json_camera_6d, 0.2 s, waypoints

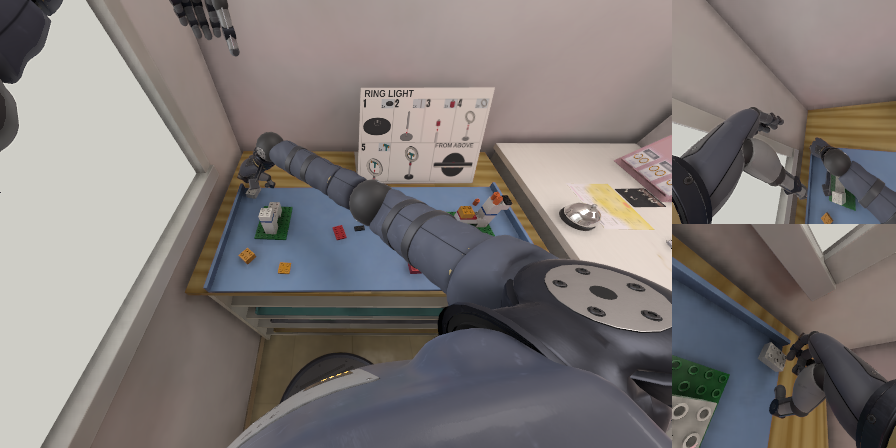R -259 -132 767, 7 38 92, -97 -20 15, 27, tips 16 18 106, 16 76 108, 6 44 74, -10 40 66, -22 39 59. L -198 -324 390, 0 60 80, 56 67 -50, 96, tips 15 12 123, 21 -106 124, 4 -106 125, -13 -107 122, -28 -104 102. Head -24 53. Camera 1429, 0 -60 -80
{"right": {"position": [-0.259, -0.132, 0.767], "rotation": [-0.244, 0.903, -0.353, -0.967, -0.202, 0.152], "gripper": 0.027, "thumb": [0.016, 0.018, 0.106], "index": [0.016, 0.076, 0.108], "middle": [0.006, 0.044, 0.074], "ring": [-0.010, 0.040, 0.066], "little": [-0.022, 0.039, 0.059]}, "left": {"position": [-0.198, -0.324, 0.390], "rotation": [0.831, -0.446, 0.333, 0.556, 0.667, -0.496], "gripper": 0.096, "thumb": [0.015, 0.012, 0.123], "index": [0.021, -0.106, 0.124], "middle": [0.004, -0.106, 0.125], "ring": [-0.013, -0.107, 0.122], "little": [-0.028, -0.104, 0.102]}, "head": [-0.411, 0.928]}

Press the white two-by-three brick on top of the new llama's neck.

{"right": {"position": [-0.258, -0.127, 0.774], "rotation": [-0.246, 0.904, -0.351, -0.967, -0.205, 0.150], "gripper": 0.027, "thumb": [0.016, 0.018, 0.107], "index": [0.016, 0.076, 0.107], "middle": [0.006, 0.044, 0.074], "ring": [-0.010, 0.040, 0.066], "little": [-0.021, 0.039, 0.059]}, "left": {"position": [-0.197, -0.324, 0.390], "rotation": [0.831, -0.445, 0.333, 0.556, 0.667, -0.495], "gripper": 0.096, "thumb": [0.015, 0.012, 0.123], "index": [0.021, -0.106, 0.124], "middle": [0.004, -0.106, 0.125], "ring": [-0.013, -0.107, 0.122], "little": [-0.028, -0.104, 0.102]}, "head": [-0.411, 0.928]}
